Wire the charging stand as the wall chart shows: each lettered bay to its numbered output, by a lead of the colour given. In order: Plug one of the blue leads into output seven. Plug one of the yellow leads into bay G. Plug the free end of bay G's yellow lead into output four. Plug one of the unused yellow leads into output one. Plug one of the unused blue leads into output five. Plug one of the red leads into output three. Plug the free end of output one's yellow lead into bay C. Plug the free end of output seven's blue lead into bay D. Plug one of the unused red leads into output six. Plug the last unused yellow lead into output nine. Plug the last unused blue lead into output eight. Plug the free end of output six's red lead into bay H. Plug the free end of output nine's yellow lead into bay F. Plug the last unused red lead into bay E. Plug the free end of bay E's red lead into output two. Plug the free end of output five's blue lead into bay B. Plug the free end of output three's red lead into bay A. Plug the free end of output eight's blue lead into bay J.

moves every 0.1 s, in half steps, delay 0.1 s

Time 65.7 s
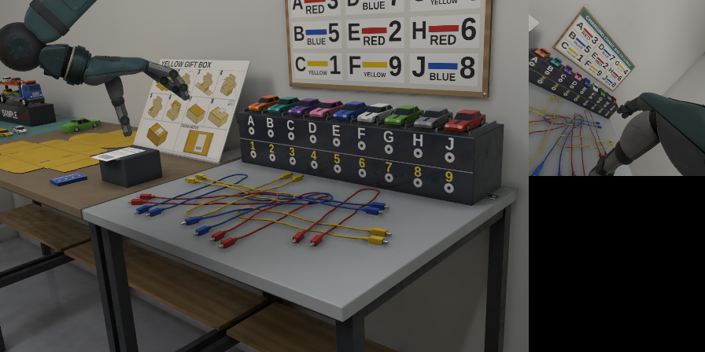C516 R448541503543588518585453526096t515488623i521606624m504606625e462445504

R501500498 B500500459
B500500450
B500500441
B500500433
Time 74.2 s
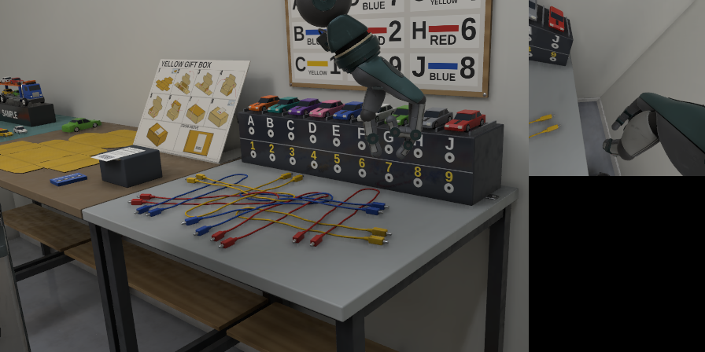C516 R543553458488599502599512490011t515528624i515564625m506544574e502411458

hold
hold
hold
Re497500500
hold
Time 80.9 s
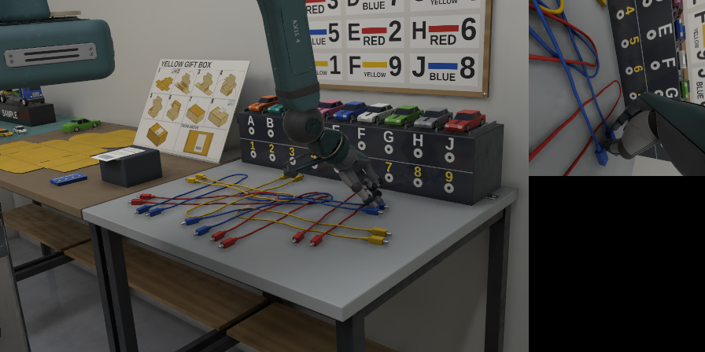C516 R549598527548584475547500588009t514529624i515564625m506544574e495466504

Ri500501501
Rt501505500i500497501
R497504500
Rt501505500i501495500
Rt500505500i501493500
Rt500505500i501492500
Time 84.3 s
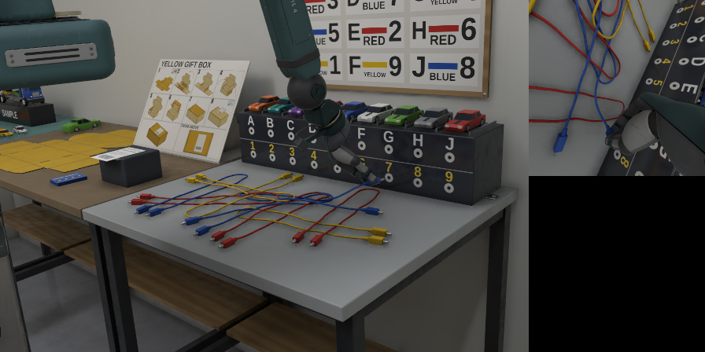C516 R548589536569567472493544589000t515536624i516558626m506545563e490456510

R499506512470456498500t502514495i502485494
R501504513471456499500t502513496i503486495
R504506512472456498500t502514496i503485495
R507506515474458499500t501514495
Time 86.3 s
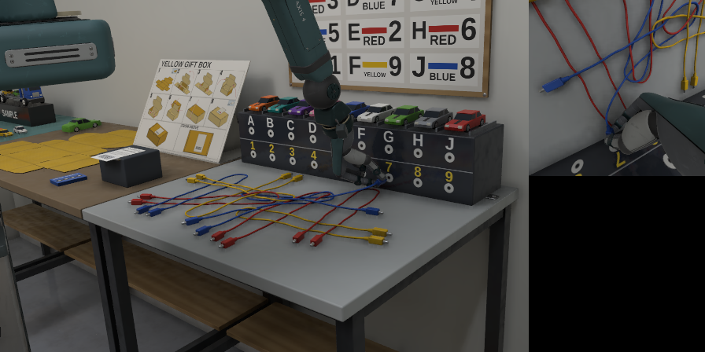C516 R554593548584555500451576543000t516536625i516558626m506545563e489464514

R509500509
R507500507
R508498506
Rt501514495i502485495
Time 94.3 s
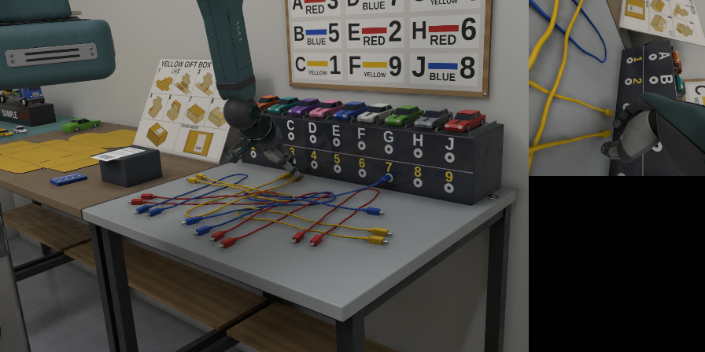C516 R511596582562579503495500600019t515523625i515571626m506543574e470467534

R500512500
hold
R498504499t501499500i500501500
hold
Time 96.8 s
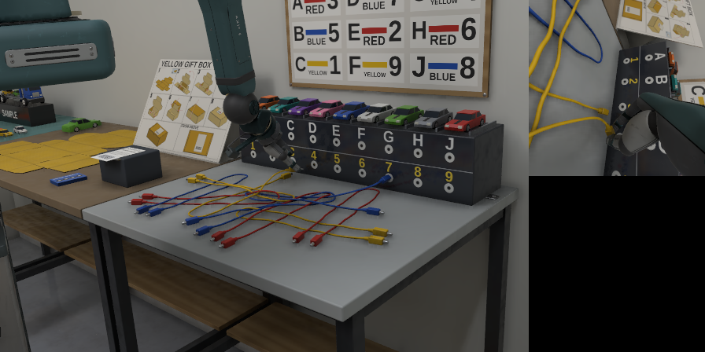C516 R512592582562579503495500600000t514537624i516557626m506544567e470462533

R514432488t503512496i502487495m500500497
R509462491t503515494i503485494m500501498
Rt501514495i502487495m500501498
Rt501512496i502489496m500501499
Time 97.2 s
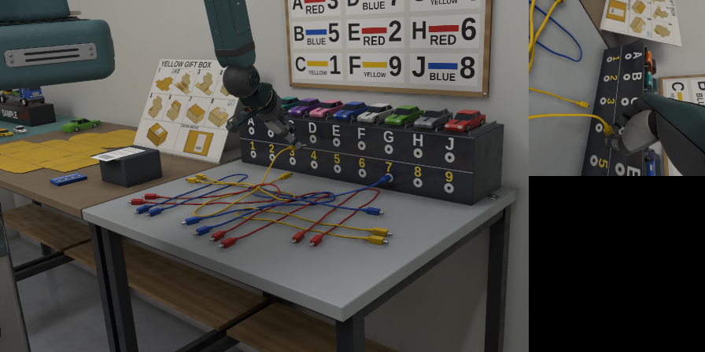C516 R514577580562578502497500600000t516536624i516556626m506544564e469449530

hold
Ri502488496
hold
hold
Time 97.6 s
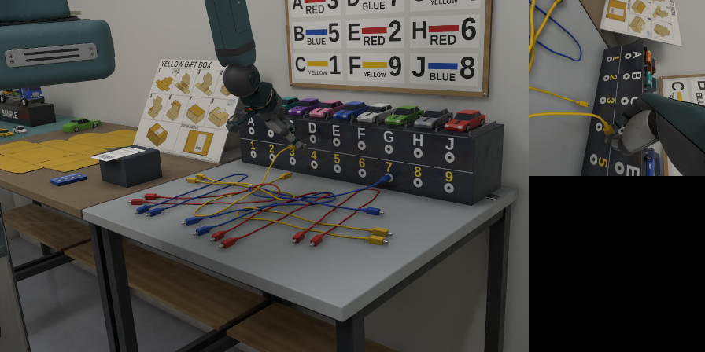C516 R514577579562578501497500600000t516536624i516557626m507545563e469449530

hold
R521494478483492493500
R544488455467482484500
R556486441458474480500t501513496i502486495
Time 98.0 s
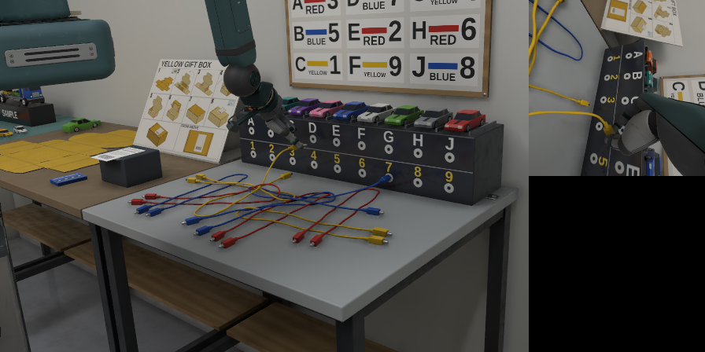C516 R515577578563577500495504600000t516536624i516557626m507545563e470448529

R556490437457472482500t501516495i503483494
R559490437458472483500t502519493i504481492
R560492435459472486500t502521492i504478491
R562496433459470488500t502523491i503476489
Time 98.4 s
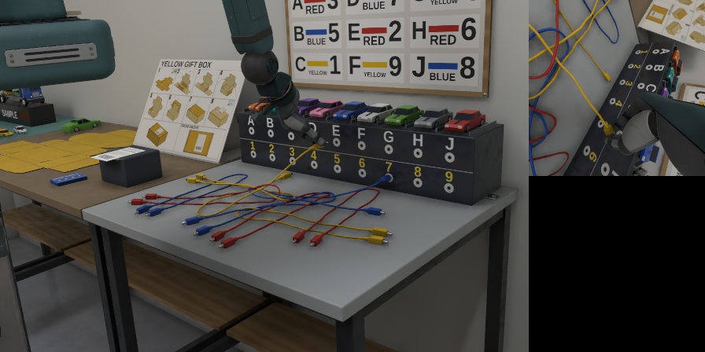C516 R527574566574567491479535591000t516536624i517557626m507545563e475444523

R563498432458468490500t503524489i502474487
R564500430459466493500
R566502434460466494500
R569508451468470497500i505475488
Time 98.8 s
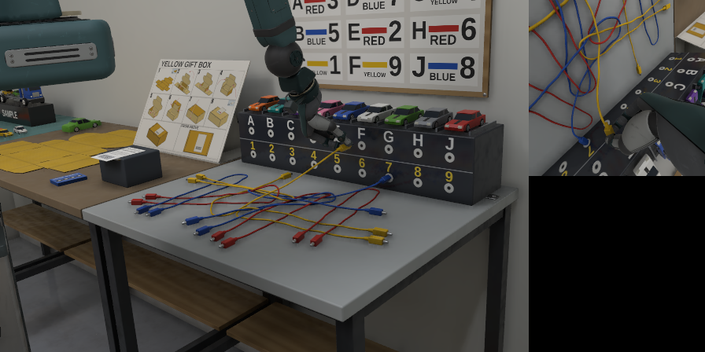C516 R539574552581558491464561571000t515537624i516556626m507545563e481443516

R568512472474476499500
R554514496486484500500t504522491i504477489
R537512514t504520492i504478490
R517508514t503513496i502485495
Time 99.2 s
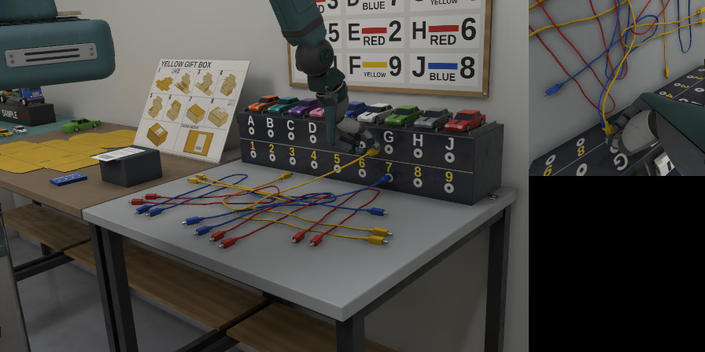C516 R552576547583555495454573551000t515537624i516557626m507545563e486448512

Rt502511496i500487495
hold
hold
hold
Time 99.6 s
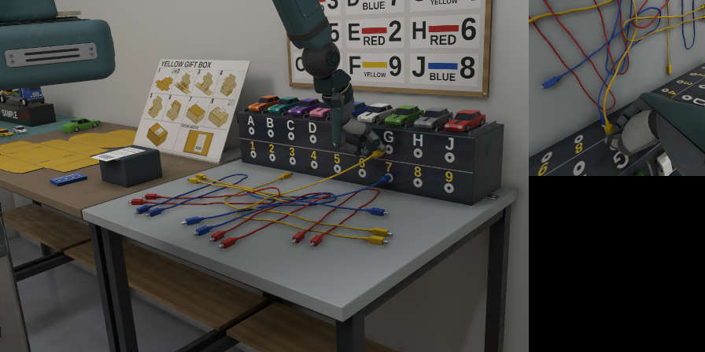C516 R555577548583555496454573551000t517536624i516558626m507545563e487451512

hold
hold
hold
R504500501494492501500
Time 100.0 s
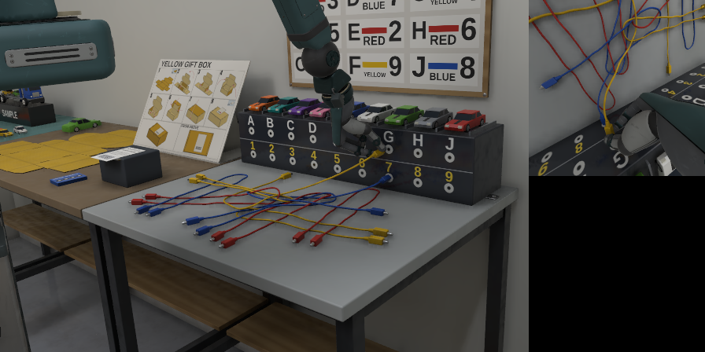C516 R554577548583555496454573551000t517536624i516557626m507545563e487450512

R506500502488484504500
R508500503485482504500
R508500503488484504500
R508500503493490503500
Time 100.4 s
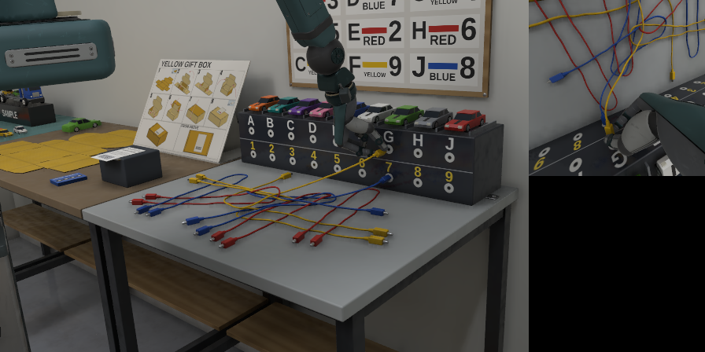C516 R556577549582557500448575540000t517536624i516557626m507545563e487451512

R507500505496496502500t499512497
R507500507
R509500509
R509498509
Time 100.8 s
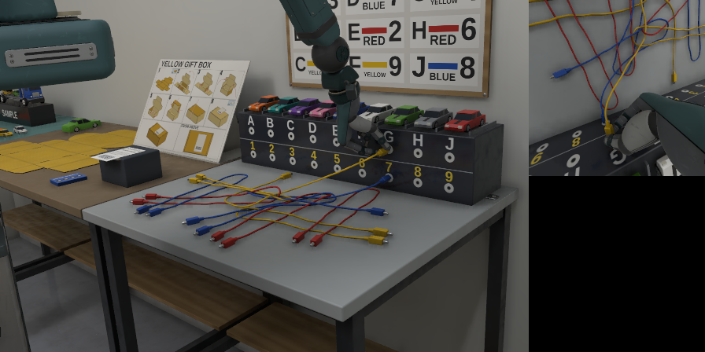C516 R557577550581558501446576536000t516536624i516557626m507545563e487453513

R508498506500498500500t500513495i502486495
R507498505t500515494i503484494
Rt500518493i504481493
R505500503500500500500t500520492i504478491
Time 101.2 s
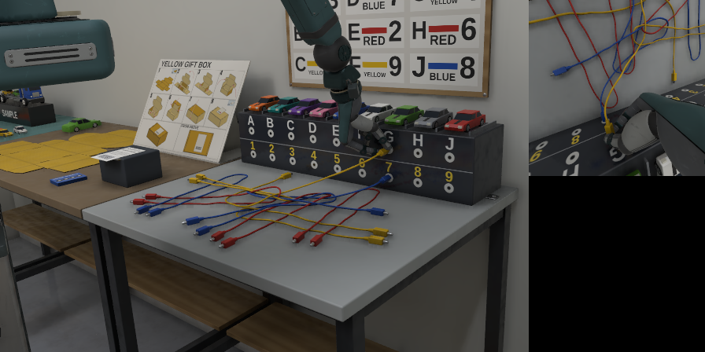C516 R558577551581558501445576536000t517537624i516557626m507545563e487454513

Rt500522491i503475489
Rt501524490i501473487
hold
hold
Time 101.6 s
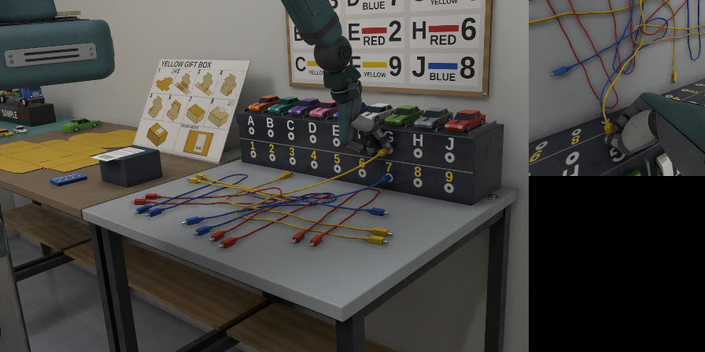C516 R558577551581558501445576536000t517537624i516557626m507545563e487454513

hold
R503498502t500518493i504479491
R500500500502498497500t499514495i503483494
R500502500504492488500t498511496i502486495
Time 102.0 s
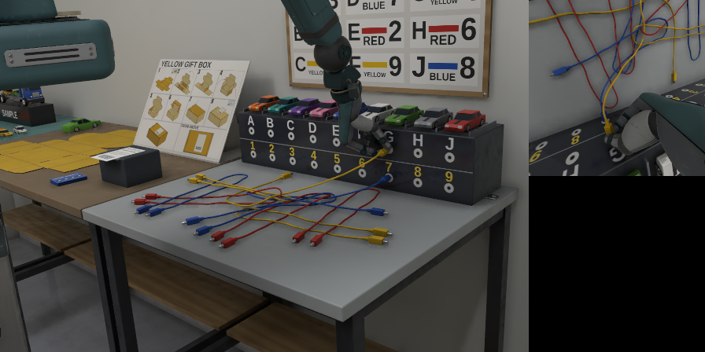C516 R558577551581558501445576536000t517537624i516557626m507545563e487454513

R500504497505486479500t498509497i502488496
R500506497506482475500t498506498i502490497
R500506497506482475500i502491497
R500506497504482473500t498505499i501492498m500500501
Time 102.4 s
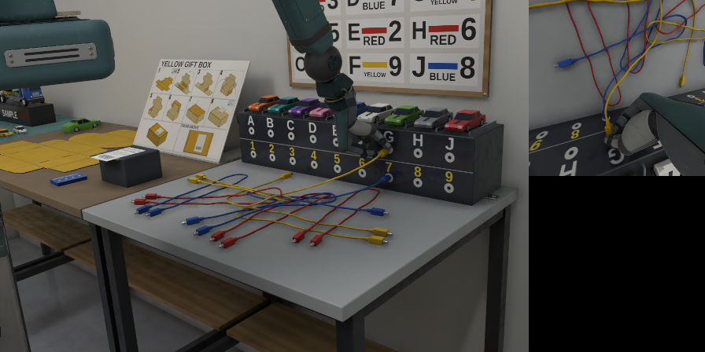C516 R558577551588546511453582533001t516536624i516558626m507545563e487453513

R500506497504484473500m500500502
R498506496502484472500i500493498
R500506497501486474500t498505499i501494498m500499502
R500504497501490484500t498504499m500499502
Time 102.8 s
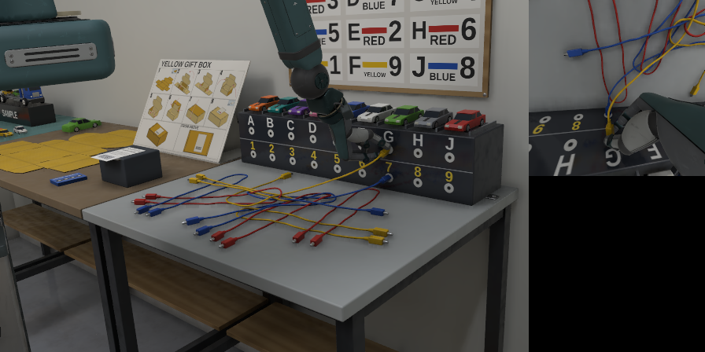C516 R557578550593529523465589531001t516535625i516558626m507545564e488455513

R500502500500496493500m500499502
R500500500t499505498i501495498m500500502
hold
Rt500508497i501494498m500500502
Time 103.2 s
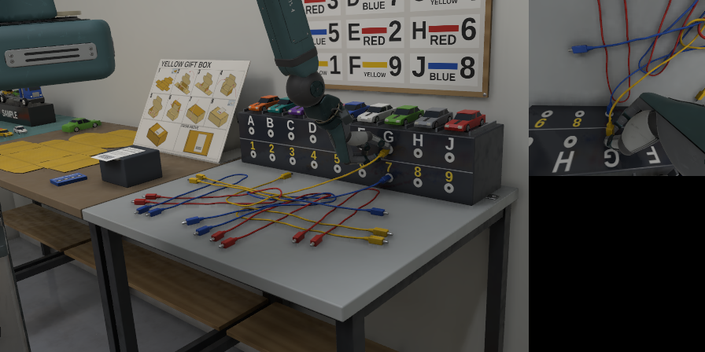C516 R557578550594524526469590530001t515535625i516557626m507544567e488457513

Rt500512496i501489496m500500501
Rt501517494i503483494m500500498
R500496503499504509500m500500497
R504494505498508516500m500500497
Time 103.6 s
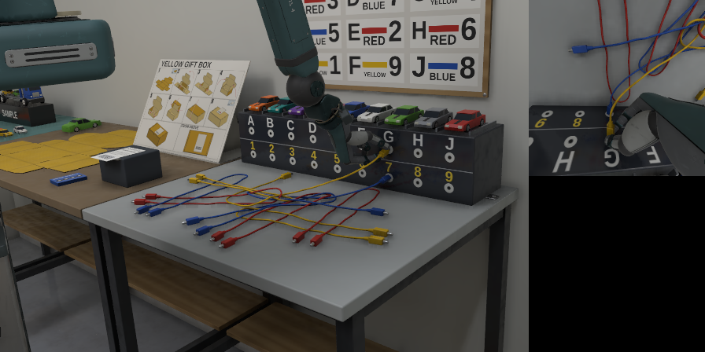C516 R557578550594524525469590530000t515536624i517557626m507544567e488457513

R504492508498510520500t502518494i502482493m500501497
R504492508498510520500t502521492i502478491
R509492509497506515500t503524490i503475488
R511494508497502508500t503527488i504472486
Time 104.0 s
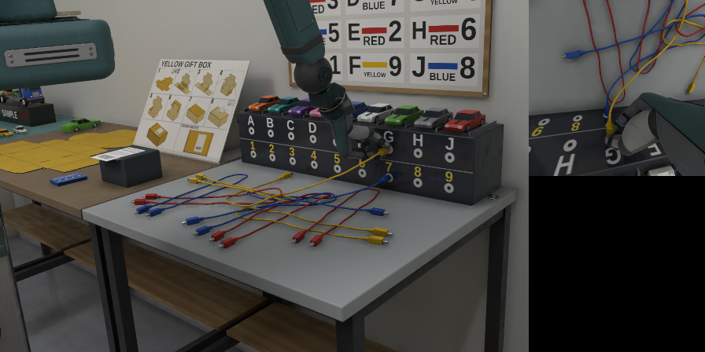C516 R558577551591537518459586531000t515537624i517557626m507545563e487454513

R513494509t504530486i506469484
R515494510499498502500t504532484i507466481
R515494510
R515494510
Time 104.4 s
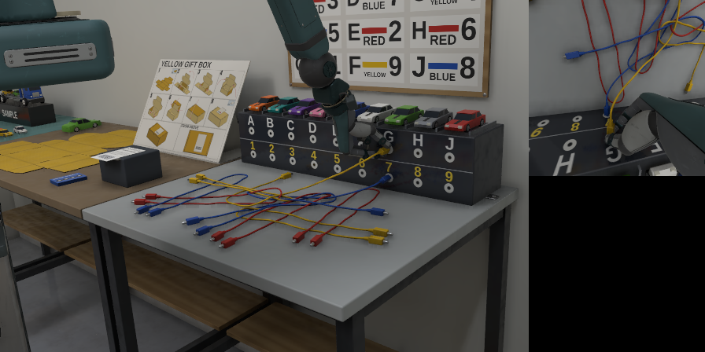C516 R558577551590540518456585529000t516538623i516557626m507545563e487454513

hold
hold
R507498505501500498500t501516494i503481493
R498502499t499500500i500499500
R498502499500500500500t500498500i499502500
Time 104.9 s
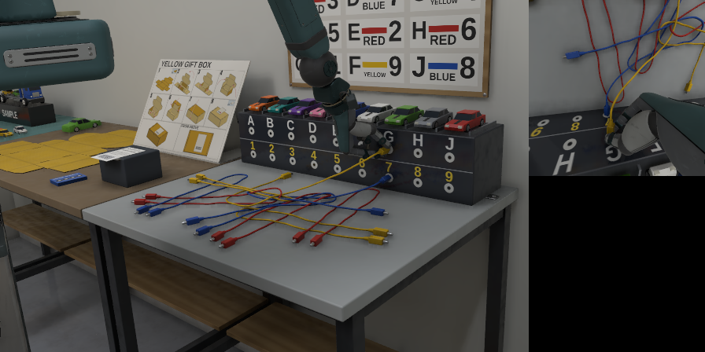C516 R558577551590540517456585529000t516538623i517558626m507545563e487453513

R498502499t500496500i499504500
R498500499503510507500t500494500i499506499m500500502
R497500498506520516500t499493500m500501504
R495498497506526519500t499497500i499502499m500499507
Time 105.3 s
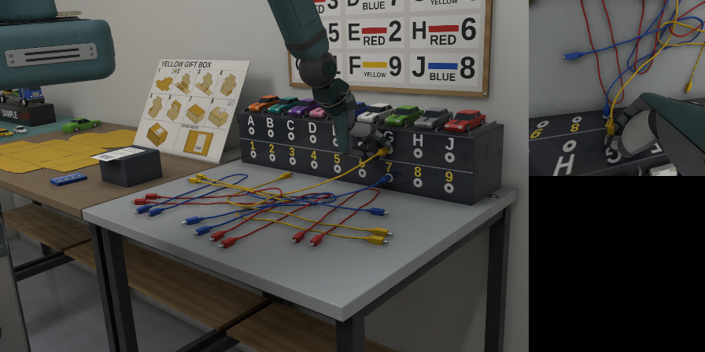C516 R558577551590542516455584530005t516534624i516562626m507545564e487453513

R495500497506526519500m500499504
R495500497506526519500t500501501i500498500m500498505
R497500498505526518500m500499504
R498498499502516511500i500499500
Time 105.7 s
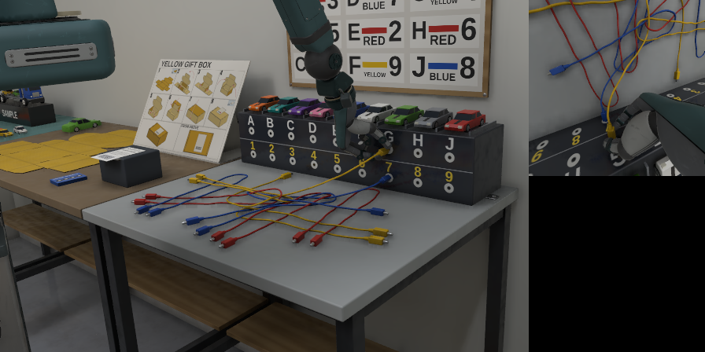C516 R557577550585553501452576543009t515530624i515564625m507544570e487452513

R498500499m499500502
Rm499501502
R500500500500500500500
R500500500t500506500i501495500
hold
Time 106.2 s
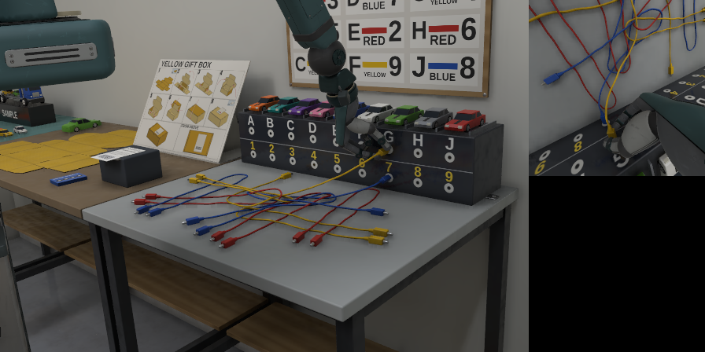C516 R556577550582557496451574547008t515531625i515564626m506544574e487452513

Rt500506500i501494500
Rt500501500i500496500
Rt501513495i502487495m500500498
Rt503526489i504476489m500500497
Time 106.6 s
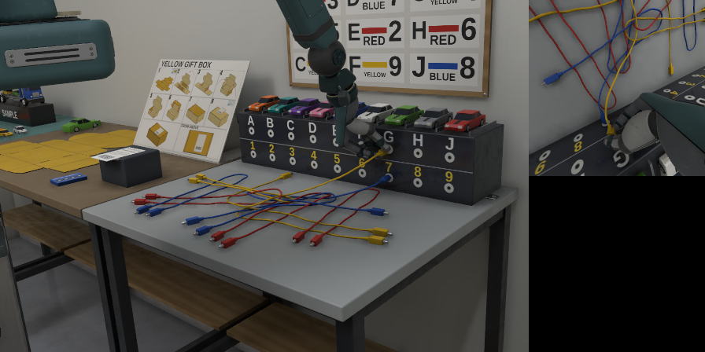C516 R556577549582557496451574547002t515534625i516559626m506544574e487452513

Rt504535482i506468482
Rt504534483i506470483m500500497
Ri506469483m500500497
Rm500500497
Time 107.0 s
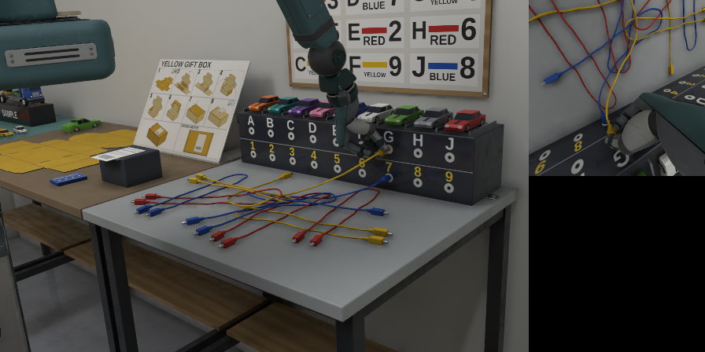C516 R556577549582557496451574547000t515537624i516557625m506544571e487452513

Rm500500497
hold
Rm500500497
R500500500
R504500498495490497500m500500497
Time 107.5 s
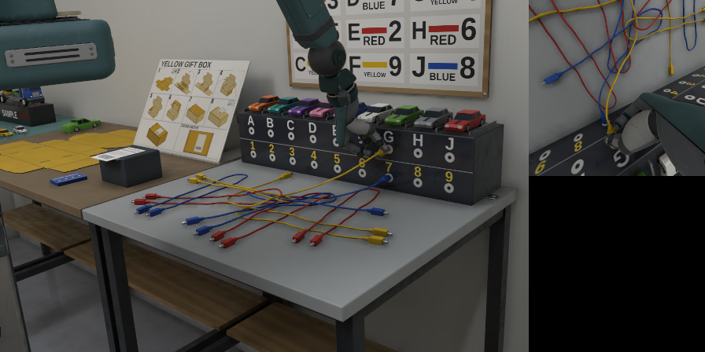C516 R556577549582557496451574547000t516537624i516557625m506544567e487452513

R508498499492480494500
R512498504493484495500m500500497
R514496508496492499500
R515496510497496500500
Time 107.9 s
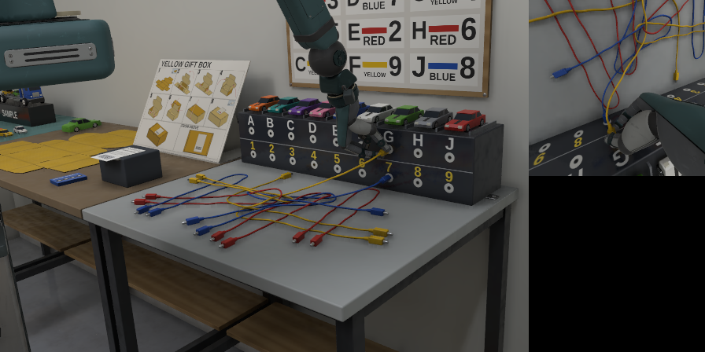C516 R557577549583555501449576539000t517537624i516557625m506545564e487453512

R516494511
R516494511500498500500
R516494511
R516494511
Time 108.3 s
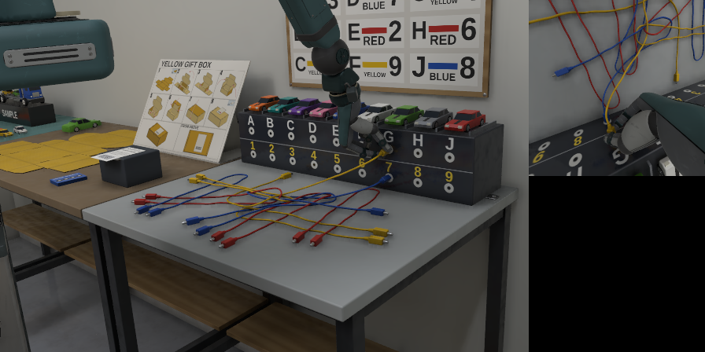C516 R558577550583556502447576537000t518537624i516557625m506545563e488454512

Rt500532484m500501500
hold
hold
R515494513500506503500
R515492513501512508500
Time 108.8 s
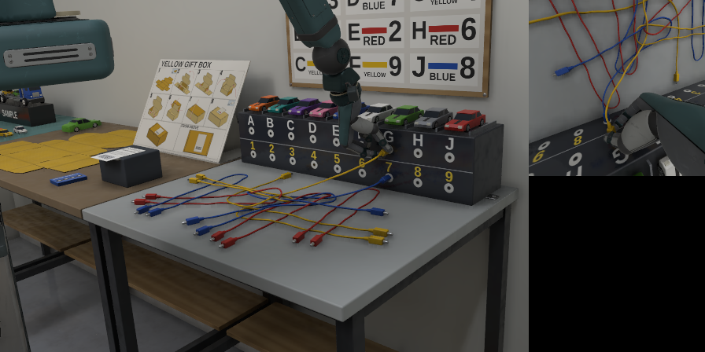C516 R558577550582557502447576536000t519538624i516558625m506545563e488454512

R516492516501512508500t501532484
R514496512500510507500
R511496508500506503500
R511496508
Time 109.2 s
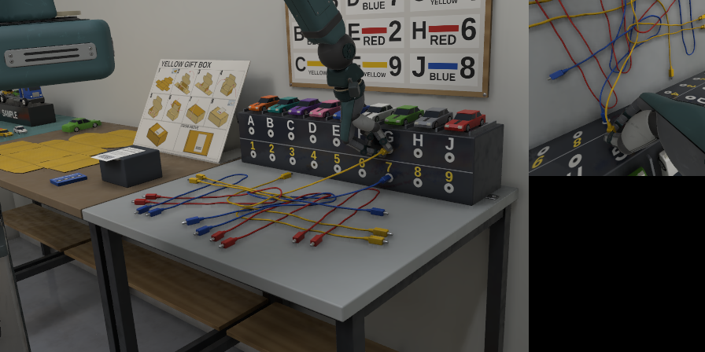C516 R558577551579561496445573539000t518538624i516558625m506545563e488455513

hold
hold
R503500502t501530486i505470485
R495502497500500500500t501528487i505471486
R495502497t501527487i505473486
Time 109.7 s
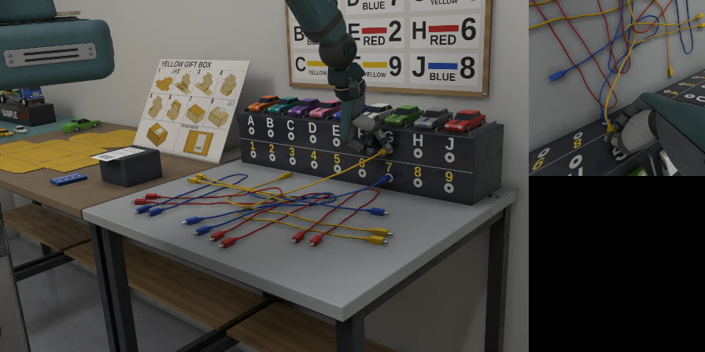C516 R558577551578562495445573540000t518538624i516558625m506545563e488455513

Rt502527488i505473487
Rt502526488i505474487
Ri505475488
Rt502526489
hold
Rt502520492i504481492
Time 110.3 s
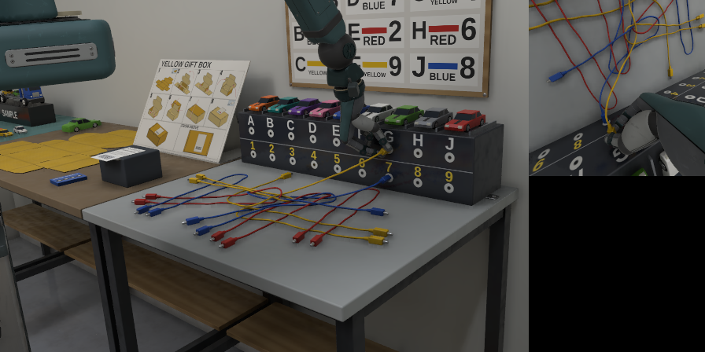C516 R558577550578562495445573540000t517537624i516558625m506545563e488454513

R500500500t500507498i501494498
R500500503500500500500t500499500i499501500
Rt499497500i497503500
R497498500t499496500i498505500
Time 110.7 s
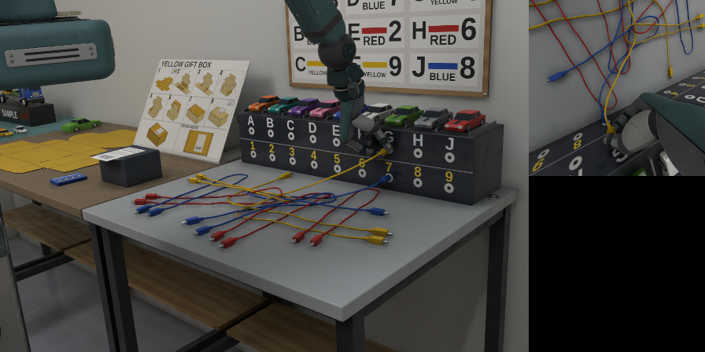C516 R558577551578562495445573540002t518535625i516559626m506545563e488455513

R479486502500496500500t499490499i499510499m500498504
R454472507501496498500t498491500i499507500m500499504
R424468515511506498500t499494500m500500505
R404474525522520496500m500500503
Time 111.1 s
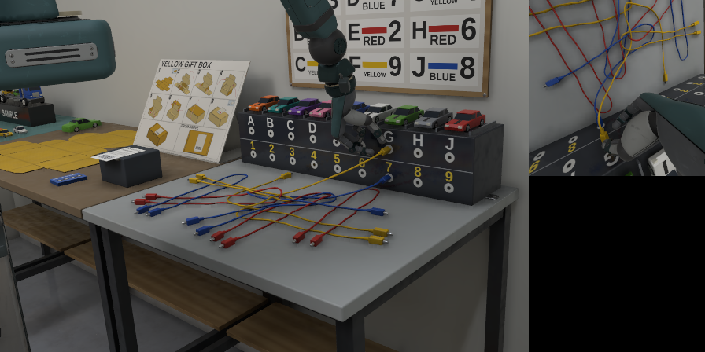C516 R554574551578562496444573540013t516527624i515567625m506544566e486450513

R397482542532530496500t499500500i500499500m500498505
R399488561538532498500m500498505
R404494577542532503500
R412498587545532505500
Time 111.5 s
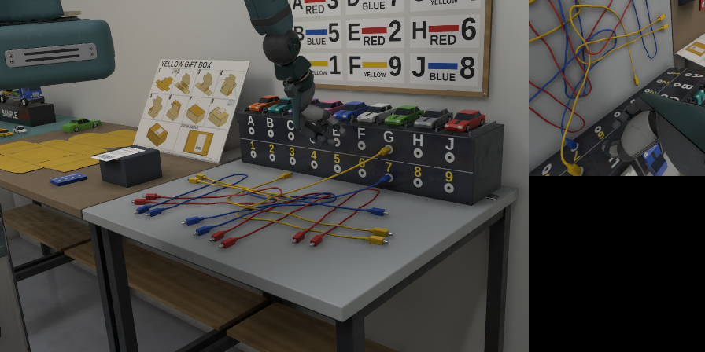C516 R531570561579561495457561566015t515525624i515568626m506542572e477440519

R417506593547530509500m500501501
R418516592550528513500m500501501
R424538584549528517500m500501501
R431562571549528520500m500501501
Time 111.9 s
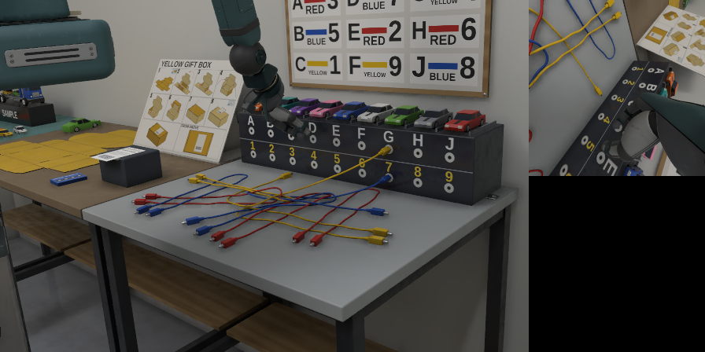C516 R515572579574568500471532590015t515526624i515568626m506543573e468442528

R443580553543524518500m500501501
R458582536536518515500
R473556520523510509500
R489524509509504504500
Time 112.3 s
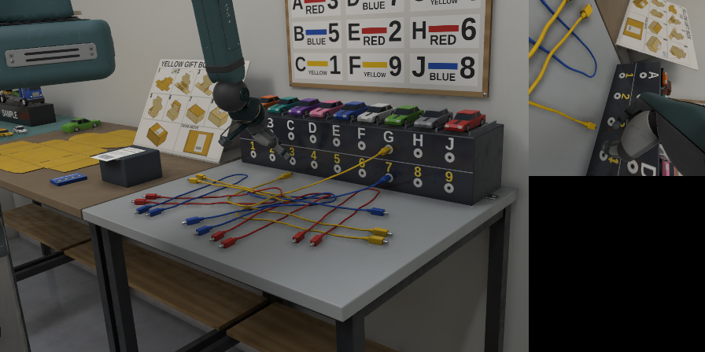C516 R505587589565575508485503599015t515526624i515568626m506544574e465458536

hold
hold
R500488497501498498500t500505500i500494500
R502478494501498496500
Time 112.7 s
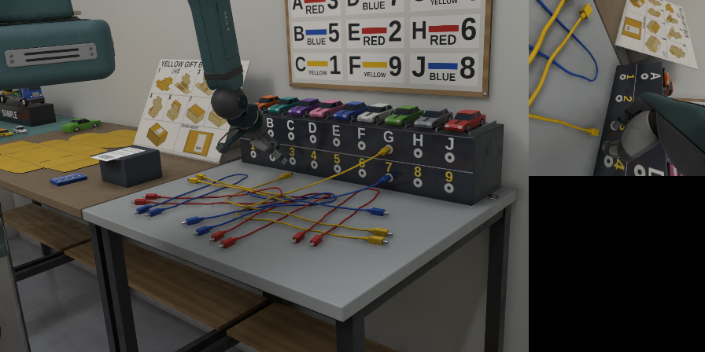C516 R504589589565576509485500599015t515526624i515568626m506544574e465461537

R504484491501498496500i500494500
R506498492501498496500t500504500i501494500
R503512495t500504500i501494500
R501520498t500504500
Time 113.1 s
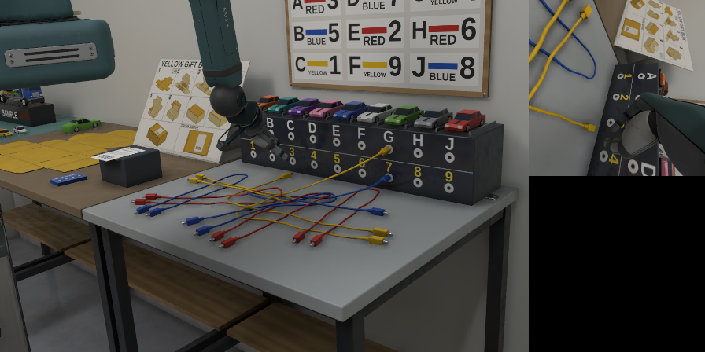C516 R505586588567573510484500599005t515531624i516560626m506544574e465459536

Rt500504500
R501506498t500501500i500498500
R502500501501500498500t500505499i501494498m500500499
R500500500t500502500i500500499m500500501
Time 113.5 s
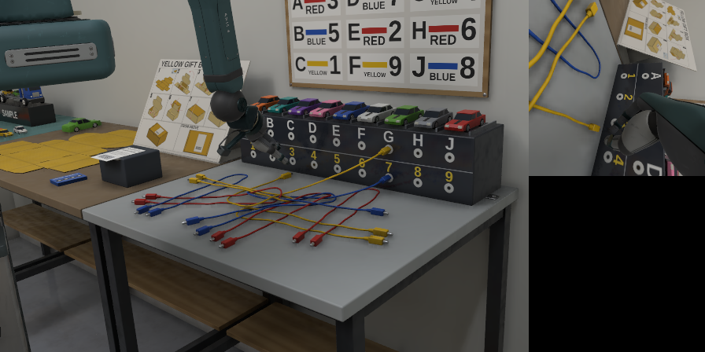C516 R505589588567573510484500599000t515535624i516556626m506544574e465462536

Ri500502500m500500501
Rt500493500i499510501
Rt500489500i499513501
R500500503i499510500
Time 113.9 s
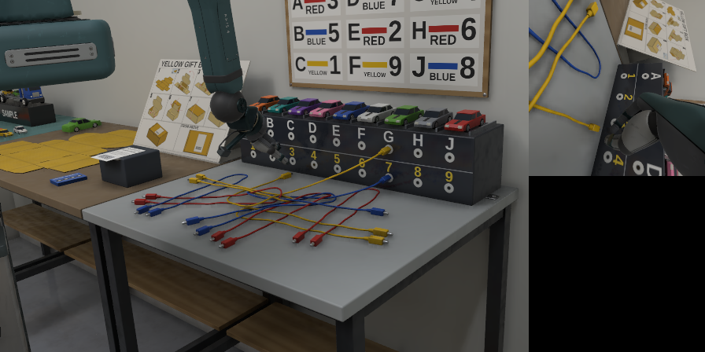C516 R505589588568573511484500599002t515534624i516559625m506544575e465462536

R499500504m500500499
R499500504
hold
R498500503500500500500
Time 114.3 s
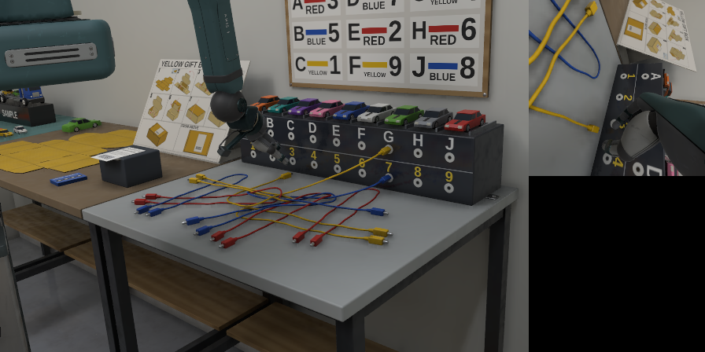C516 R505589589567573511484500599014t515526624i515567625m506544574e465462536

R498500503
R499502504
R500512503
R500524500
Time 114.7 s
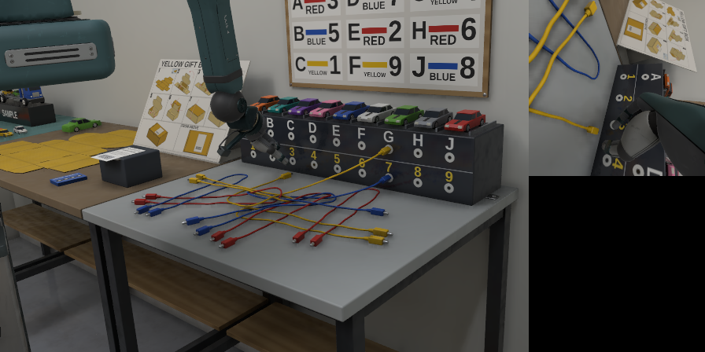C516 R505589589567573511484500599014t515526624i515567625m506544574e465462537

R500532500
R500534500
R500534500
R498530499
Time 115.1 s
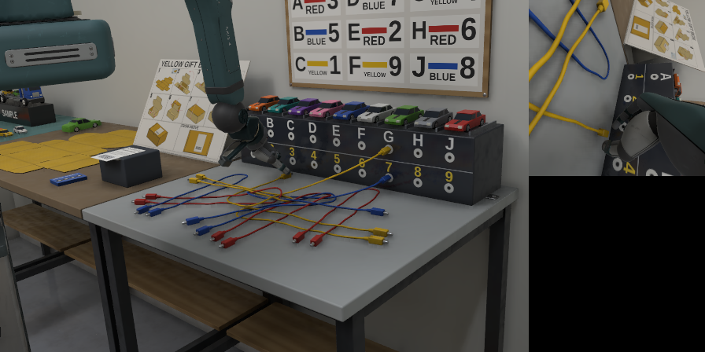C516 R505595589567573511484500599014t515526624i515567625m506544574e465468537

R498518499
hold
R500504500
hold
Rt501504500i500496500
hold
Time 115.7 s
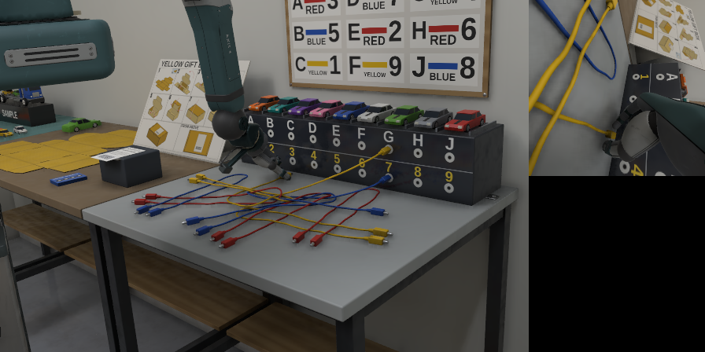C516 R505598589568573511484500599014t514526624i515567625m506544574e465472537

Rt501505500
Rt501504500i501495500
Rt501504500i501495500
Rt501504500i501494500
